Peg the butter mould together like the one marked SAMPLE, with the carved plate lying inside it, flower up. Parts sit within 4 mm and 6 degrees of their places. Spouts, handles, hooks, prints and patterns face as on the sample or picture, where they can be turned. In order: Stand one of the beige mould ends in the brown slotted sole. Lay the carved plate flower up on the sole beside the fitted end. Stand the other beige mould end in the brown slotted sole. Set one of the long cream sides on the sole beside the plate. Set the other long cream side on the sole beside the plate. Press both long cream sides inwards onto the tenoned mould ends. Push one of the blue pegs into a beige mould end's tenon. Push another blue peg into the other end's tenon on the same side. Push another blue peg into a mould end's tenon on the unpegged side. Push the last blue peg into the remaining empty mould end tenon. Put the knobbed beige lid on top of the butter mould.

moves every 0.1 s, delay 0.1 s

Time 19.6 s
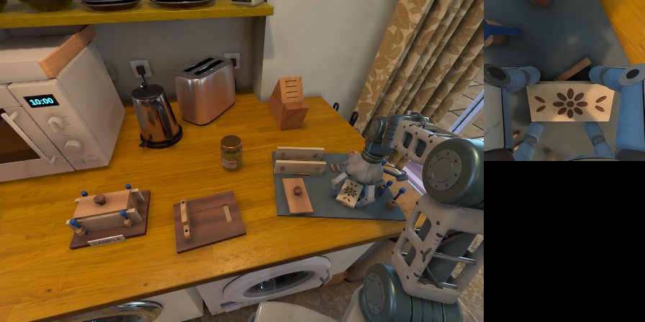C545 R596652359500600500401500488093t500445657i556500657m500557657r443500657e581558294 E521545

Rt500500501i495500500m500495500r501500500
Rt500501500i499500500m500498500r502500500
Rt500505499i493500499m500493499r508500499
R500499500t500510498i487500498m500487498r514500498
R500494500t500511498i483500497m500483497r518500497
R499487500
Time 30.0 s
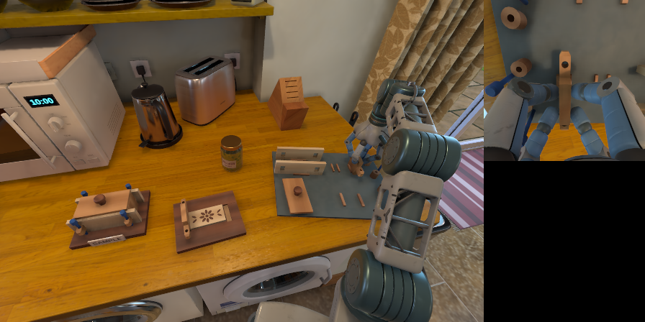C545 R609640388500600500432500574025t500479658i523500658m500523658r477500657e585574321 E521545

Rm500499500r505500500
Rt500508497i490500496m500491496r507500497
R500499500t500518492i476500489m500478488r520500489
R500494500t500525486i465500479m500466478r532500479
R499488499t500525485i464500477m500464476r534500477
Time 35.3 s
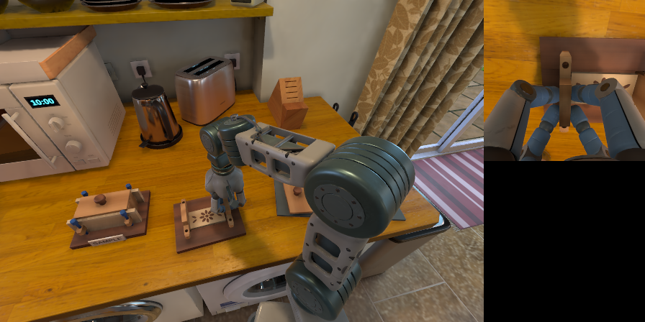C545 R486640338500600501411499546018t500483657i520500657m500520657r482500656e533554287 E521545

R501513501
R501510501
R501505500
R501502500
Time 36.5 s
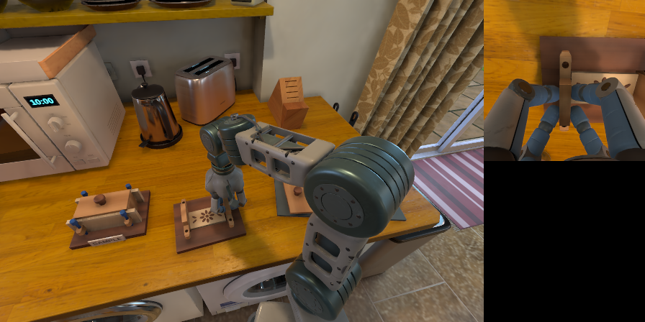C545 R487640338500600500411500546023t500480657i523500657m500522657r480500657e533554287 E521545

R500493500t500486500i513500500m500513500r486500500
R501486501t500491500i508500500m500508500r490500500
R504483503500502500500t500498500i501500500m500502500r497500500
R509483506500506500500m500498500
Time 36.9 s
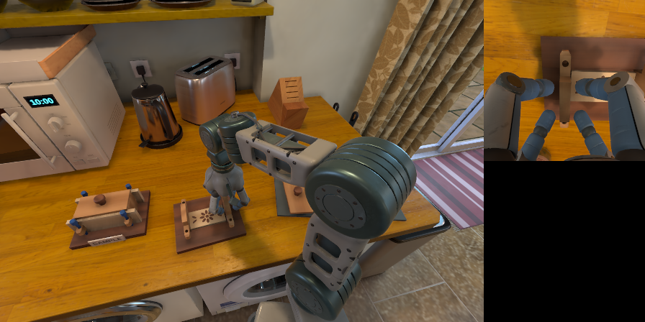C545 R487636338500600500412500547048t500467657i534500657m500534657r467500657e534553286 E521545

R516487510500511500500
R522491515500515500500
R525495517500518500500i499500500
R525497517500520500500
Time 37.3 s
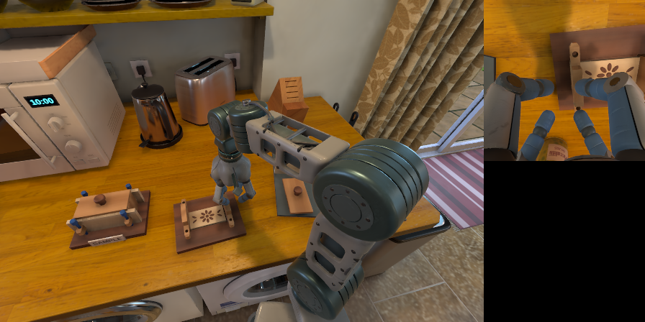C545 R494631343500600500421500561045t500468657i533500657m500532657r468500657e537553286 E521545

R524498517500520500500
R524499516500519500500
R523500516500519500500
R523500515500520500500
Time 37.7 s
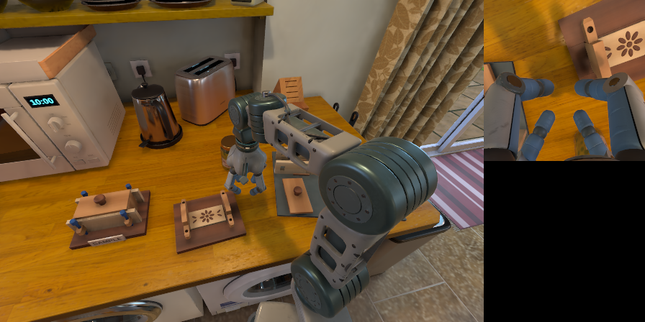C545 R503630349500600500439500579045t500468657i532500657m500532657r468500657e539553287 E521545

R522500515500520500500
R522500515500519499500
R522501515500519499500
R522501515500519500500
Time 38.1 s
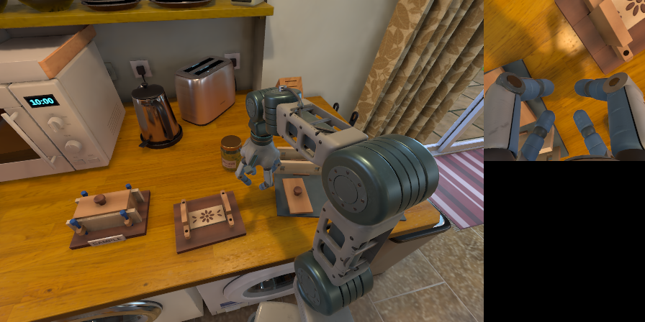C545 R512630355500600500464500593045t500468657i532500657m500532657r468500657e540554290 E521545

R522501514501519500500
R522501514501519500500
R521501515500520500500
R522501515500520500500
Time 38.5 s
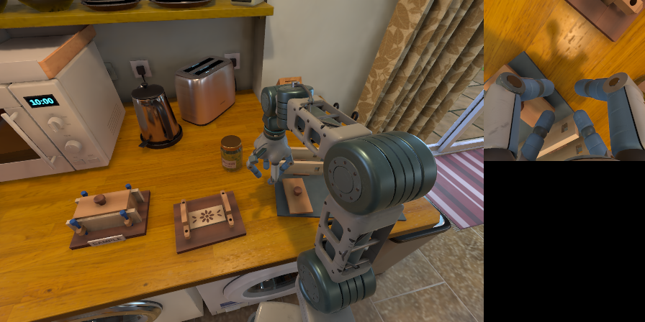C545 R522631361500600500491500600045t500468657i532500657m500532657r468500657e542554293 E521545

R522501515500519500500
R522501514500519500500
R522501515500519500500
R522501516501519499500
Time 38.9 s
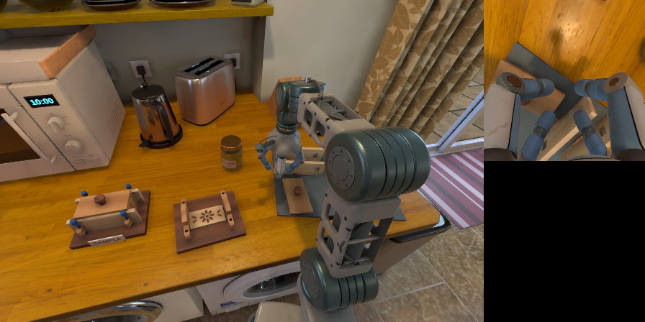C545 R531631368500600500520501598045t500468657i532500657m500532657r468500657e543555298 E521545

R523501516501520499500
R523502516500520500500
R524503516500519500500
R525504516500519500500
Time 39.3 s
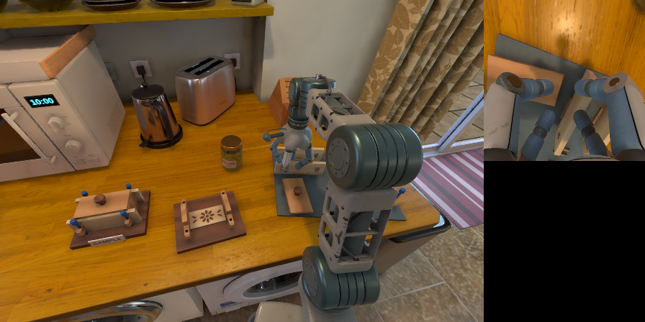C545 R540632374500600500547500588045t500468657i532500657m500532657r468500657e546557303 E521545

R525504516501519500500
R524505516501517500500
R519506513500512500500
R511507508500508500500
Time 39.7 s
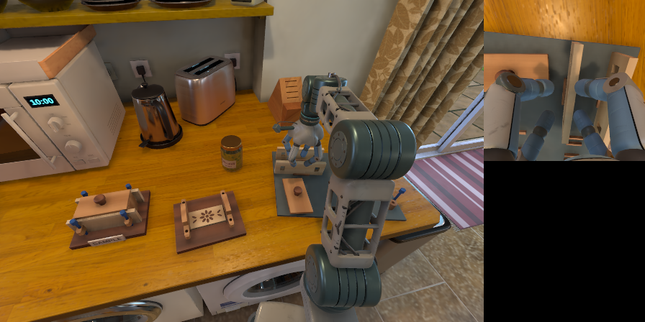C545 R552634382500600500571500571045t500468657i532500657m500532657r468500657e550560311 E521545

R505505503
hold
R500500500
hold
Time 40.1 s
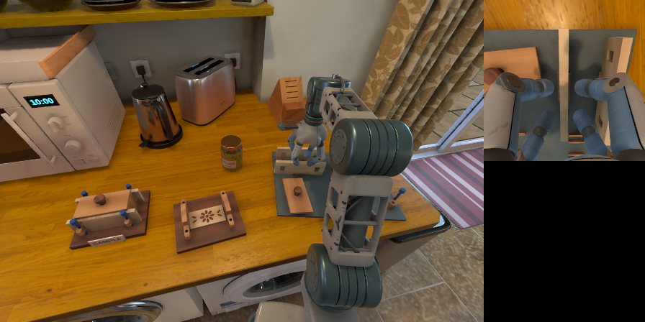C545 R554636383500600500574500567045t500468657i532500657m500532657r468500657e550561312 E521545

hold
R500505499t500504500i496500500m500496500r503500500
R500511499r503500500
R500515500i496500500m500496500r503500500
R500514500t500504500i496500500m500496500r503500500
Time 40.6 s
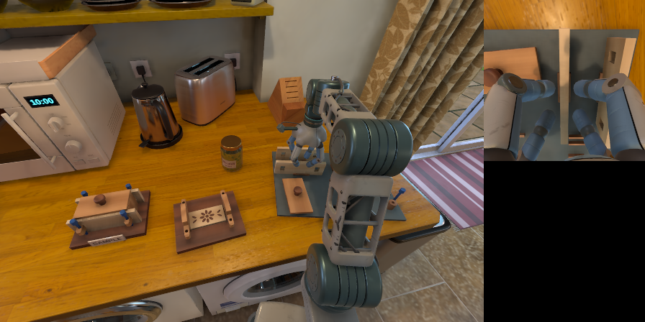C545 R554638383500600500574500567040t500471657i529500657m500529657r470500657e550561312 E521545

R500509500t500504500i496500500m500496500r503500500
Ri496500500m500496500r503500500
Rt500504500i496500500m500496500r503500500
Rt500504500i496500500m500496500r503500500
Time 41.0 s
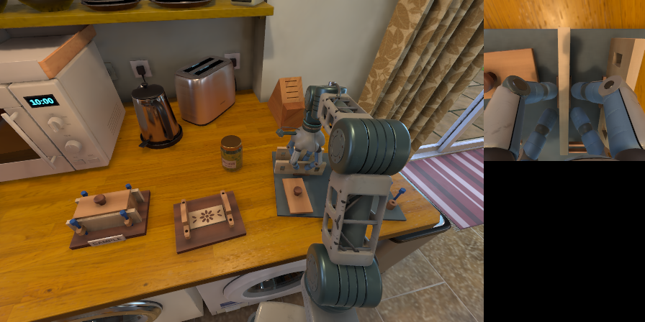C545 R554642383500600500574500567031t500475657i525500657m500525657r473500657e550561313 E521545

Rt500504500i496500500m500496500r503500500
Rt500504500i496500500m500496500r498500500
Rt500504500i496500500m500496500r497500501
R500499500t500499500i501500500m500495500
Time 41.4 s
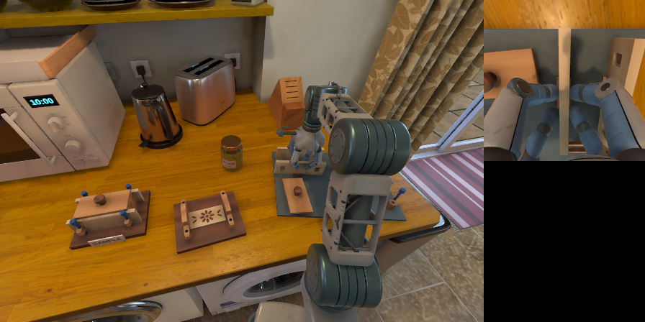C545 R554642383500600500574500567023t500479657i521500657m500521657r475500657e550561313 E521545

R500495500t500508496i488500494m500488494r513500495
R500489500t500517491i475500485m500475485r527500487
R500480500t500524486i466500477m500467477r535500479
R499473499i468500479m500469478r529500482
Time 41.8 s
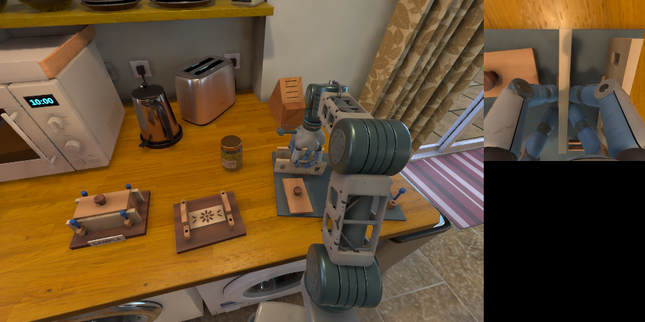C545 R554640383500600500574500567017t500481657i518500656m500517657r479500655e550561312 E521545

R495473495m500470479
R488475489500499500500
R477478480500497500500
R468480471500496500500
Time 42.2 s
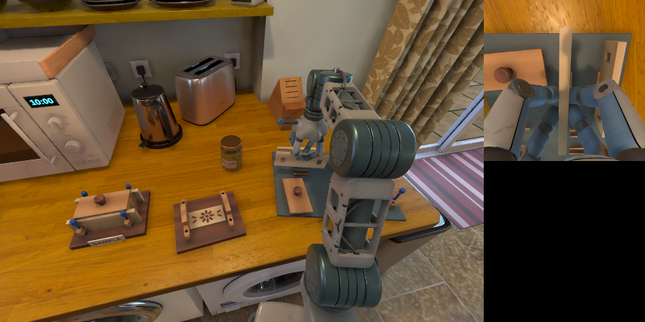C545 R551629381500600500574500568015t500482656i517500656m500516656r480500655e549559309 E521545

R463483467500496500500
R461486465499496500500
R460490464499495500500
R460491464499495500500
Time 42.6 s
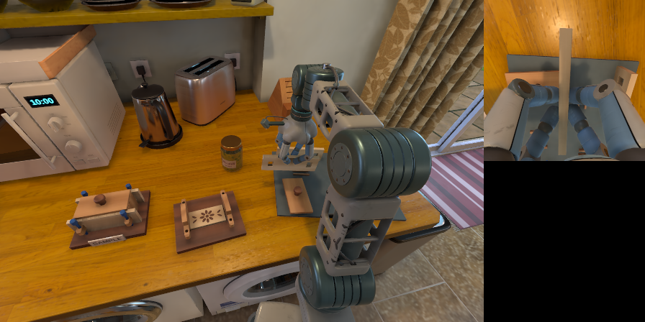C545 R537622368500600501570500572015t500482656i517500656m500516656r480500655e543555296 E521545

R460492464499495500500
R460493464499495500500i470499480m501470479r527499483
R460494464500494500500
R460494464500494500500
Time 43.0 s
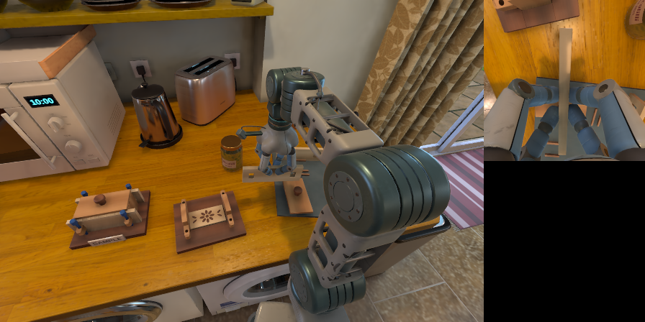C545 R520618353500600500564500577015t500482656i517500656m500516656r480500655e538553283 E521545

R460495464499494500500i470499480m501470479r527499483
R459496465499495500500i470499480m501470479r527499483
R459498464499495500500i470498480m501470479r527499483
R460500464499495500500i470498480m501470479r527498483
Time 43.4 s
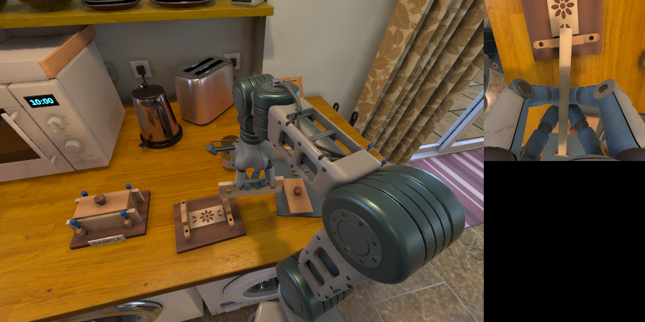C545 R503616338500600501557499582015t500482656i517500656m500516656r480500655e536553273 E521545

R461504464500495501500i470498480m501470479r527498483
R462509466500495501500i470498480m502470479r527498483
R466516469500496500500i470498480m502470479r527498483
R471522475499497500500i470498480m502470479r527498483
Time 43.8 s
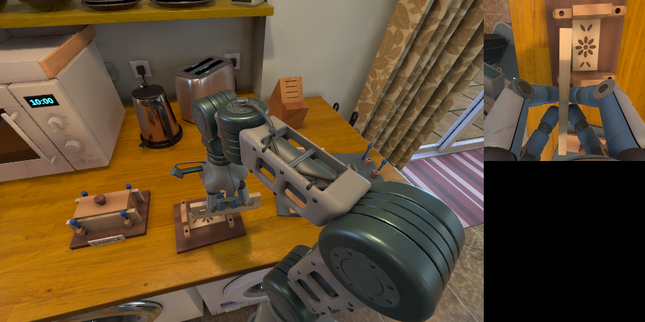C545 R486618323500600501551499586015t500482656i517500656m500516656r480500655e533554268 E521545

R480528483499498501500i470498480m502470479r527498483
R488532490500498501500i470498480m502470479r527498483
R495534495i470498480m502470479r527498483
R499533498i470498480m502470479r527498483
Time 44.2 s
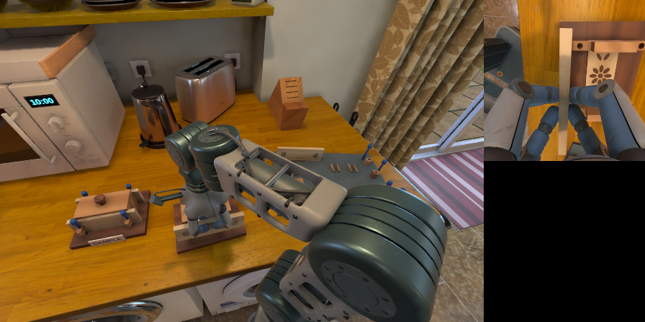C545 R477630315500600500548500588015t500482656i517500656m500516656r480500655e530554267 E521545

R501524500i470498480m502470479r527498483
R501514501i470498480m502470479r527498483
Ri470498480m502470479r527498483
Ri470497480m502470479r527498483
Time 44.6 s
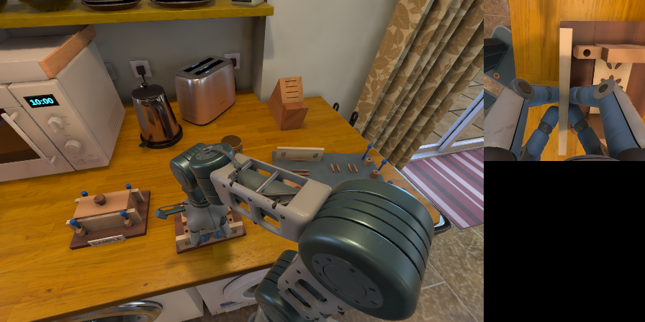C545 R476640314500600500548500588015t500482656i517500656m500516656r480500655e528553269 E521545

Ri470497480m502470480r527497484
Rt501522487i470497480m502470480r527497484
Ri470497480m502470480r527497484
R500501500i470497480m502470480r527497484
R500500500500498500500i470497480m502471480r527497484
R499500502i469497480m503471480r527497484
R498500506i469497480m503471480r527497484
R498500508i469497480m503471480r527497484
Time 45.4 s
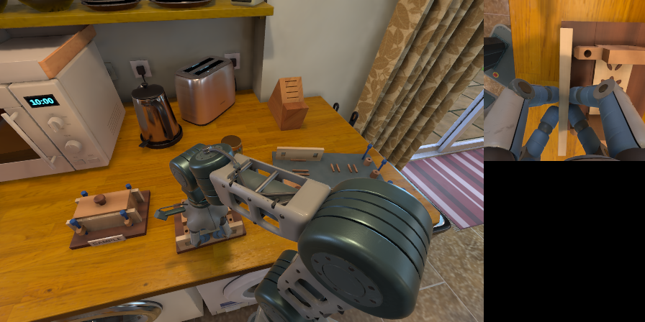C545 R476640315500600500546500589015t500482656i517500656m500516656r480500655e528553269 E521545

R498500508t501522486i469497479m503471479r526497483
R499500507t501522486i469497479m503471479r526497484
R499500506t501522487i469497479m503471480r526497484
R499500505t501521487i469497479m503471480r526497484
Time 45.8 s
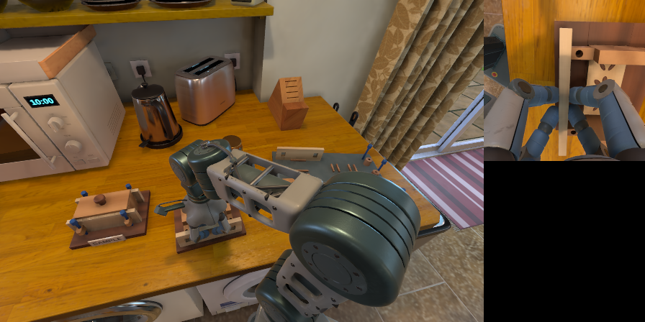C545 R475640318500600500546500589015t500482656i517500656m500516656r480500655e526553271 E521545

Rt501522487i469497479m503471480r526497484
Rt501522487i469497479m503471480r526497484
Rt501522487i469497479m503471480r526497484
Rt501522487i469497479m503471480r526497484
Rt501517491i476497485m502477486r520497489
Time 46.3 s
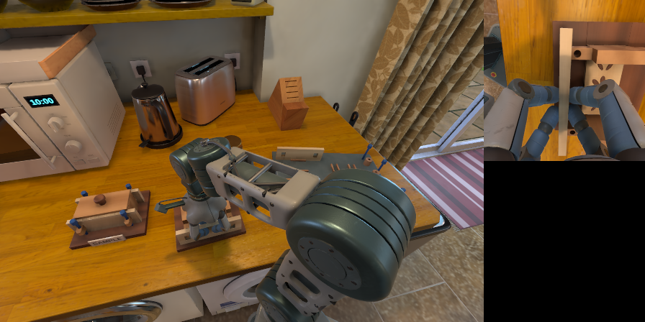C545 R475640319500600500546500589017t500481656i518500656m500517656r480500655e525553272 E521545

Rt500506497i491499496m501492496r507499497
R500500500t500499500i501500500m500501500r499500500
Rt500497500i503500500m500503500r497500500
Rt500495500i505500500m500505500r495500500
Rt500489500i513500500m500514500r488500501
Rt500488501i515500501m500516501r485500502
Rt500492501i510500501m500511501r490500502
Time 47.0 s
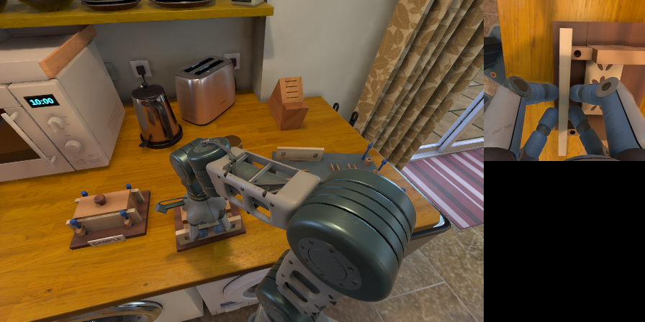C545 R475640319500600500546500589028t500475656i523500656m500522656r474500655e525553272 E521545

Rt500498501i503500501m500504501r499500501
hold
Rm500499500
Rm500499500
R500498500
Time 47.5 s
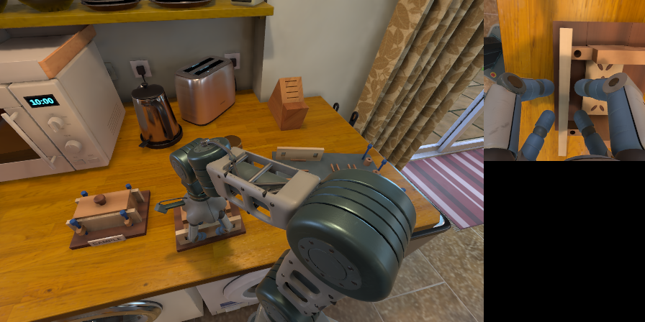C545 R475640319500600500546500589045t500468657i532500657m500532657r468500657e525553272 E521545

R500493500
R501487501
R503483503
R507482507
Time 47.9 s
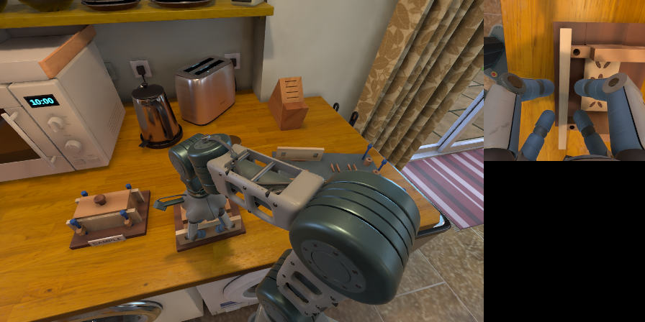C545 R475636319500600500546500589045t500468657i532500657m500532657r468500657e526553271 E521545

R517485517500502500500
R527489527499503500500
R534494535499504500500
R538497538500504500500
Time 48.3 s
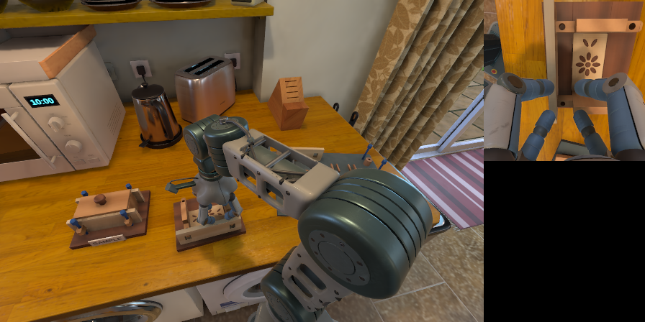C545 R483631327500600500549500587044t500468657i532500657m500532657r468500657e529553272 E521545

R539499539500505500500
R539500540501505500500
R539501540501505499500
R538501539500505499500
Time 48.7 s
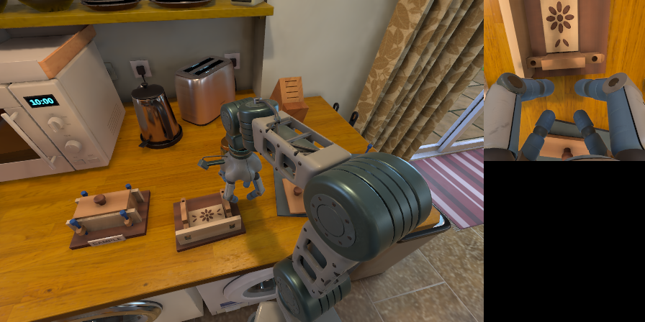C545 R500630344500600500555500584044t500468657i532500657m500532657r468500657e532553279 E521545

R538501539500505500500
R539501539501505500500
R539501539501505500500
R538501539501505500500
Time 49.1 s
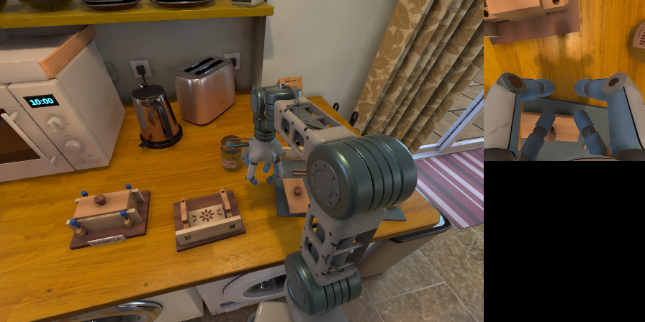C545 R516631360500600500561500580044t500468657i532500657m500532657r468500657e535554290 E521545

R538501539501505500500
R539501539501505500500
R539501539500505499500
R539502540500505499500
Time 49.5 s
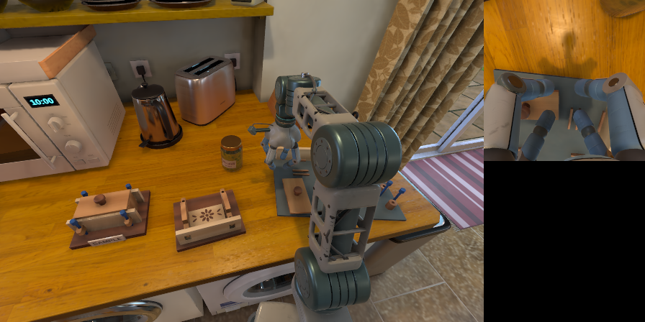C545 R532631377500600500566501575044t500468657i532500657m500532657r468500657e540557304 E521545

R538503539501505500500
R538504538501505500500
R537505537501505500500
R533506535501504500500
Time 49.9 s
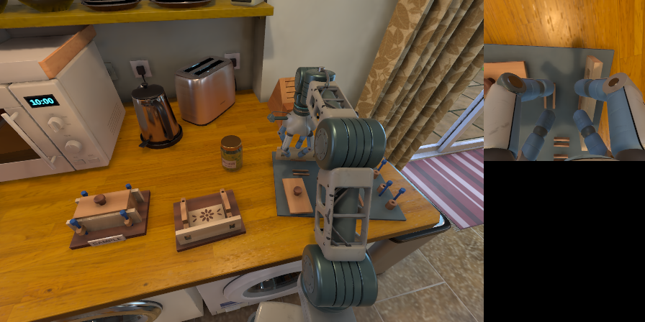C545 R548632393500600499571501570044t500468657i532500657m500532657r468500657e546566320 E521545

R524507525
R514507515501501500500
R505504507
hold
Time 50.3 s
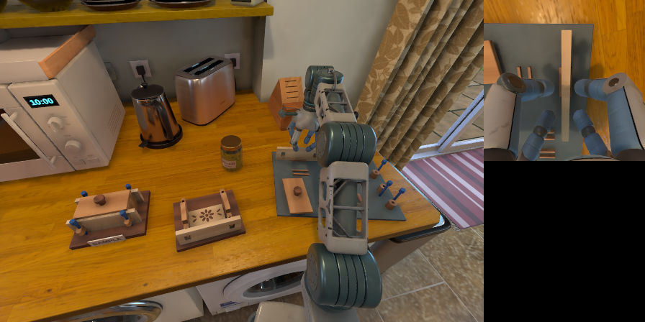C545 R557635402500600500574500568044t500468657i532500657m500532657r468500657e552576331 E521545

hold
hold
hold
R501506499t500505500i495500500m500495500r504500500
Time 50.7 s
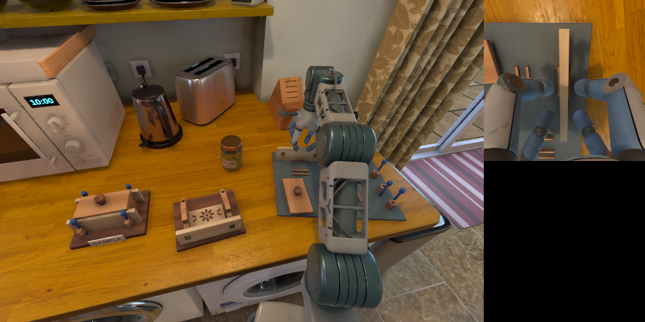C545 R557636403500600500574500568044t500468657i532500657m500532657r468500657e553576331 E521545

R502512499500501500500
R501514500t500505500i495500500
R500513500t500505500i495500500m500495500r504500500
R500509499t500505500i495500500m500495500r504500500
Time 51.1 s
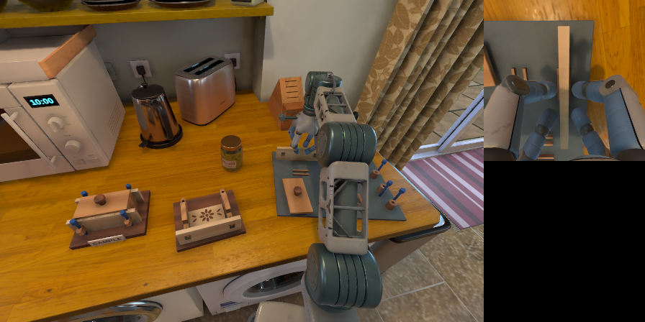C545 R558640402500600500574500567035t500474657i527500657m500527657r472500657e553576330 E521545

R500503500t500505500i495500500
Rt500505500i495500500m500495500r504500500
Rt500505500i495500500m500495500r504500500
Rt500503500i495500500m500495500
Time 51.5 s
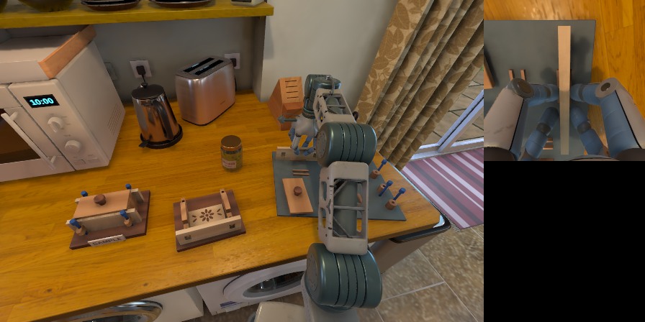C545 R558642402500600500574500567024t500479658i522500658m500522657r476500657e552576330 E521545

Rt500499500i501500500m500499500r504500501
Ri501500499m500501499r504500500
R500499500r502500500
R500494500t500511495i484500493m500485493r511500494
R499488499t500520490i471500484m500472485r525500485
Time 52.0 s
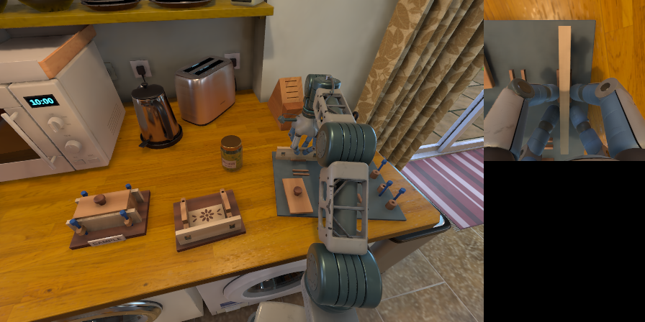C545 R558641402500600500574500567024t500479658i522500657m500522657r480500658e552576330 E521545

R495483497500499500500t500526485i463500476m500463476r534500476
R488480494t500524486i465500477m500466478r533500478
R475481487500498500500r532500478
R463482479500497500500r531500479
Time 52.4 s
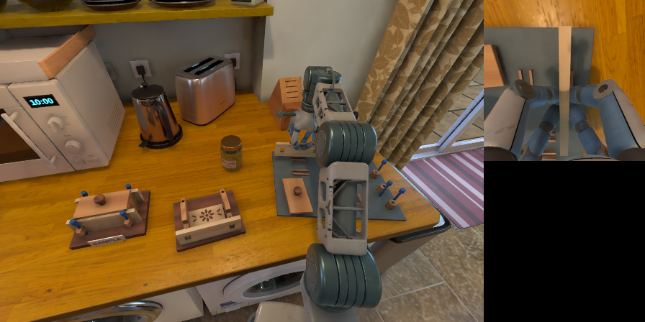C545 R552634400500600500573500568016t500483656i518500656m500518656r482500656e550573327 E521545

R455485475500496500500
R451488474500495500500
R451492474499495500500
R451493473499495500500
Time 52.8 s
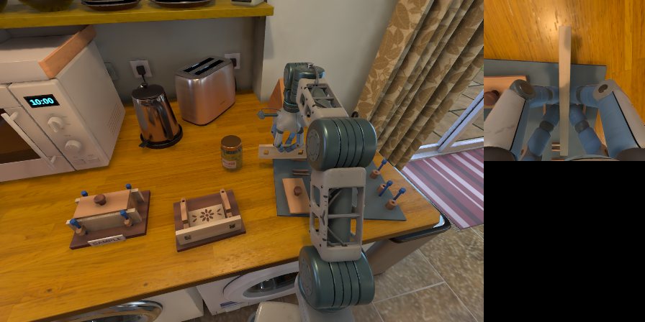C545 R533628389500600500568500573016t500483656i518500656m500518656r482500656e540564317 E521545

R451493474500494500500
R451493474500494500500
R451494473499494500500
R450494473499495500500
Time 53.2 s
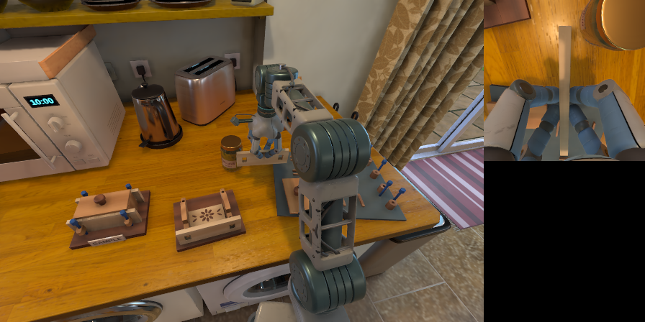C545 R515626380500600501563499578016t500483656i518500656m500518656r482500656e533561310 E521545

R450494474500495500500
R450495474500494500500
R451498473499494500500
R451501473499495500500
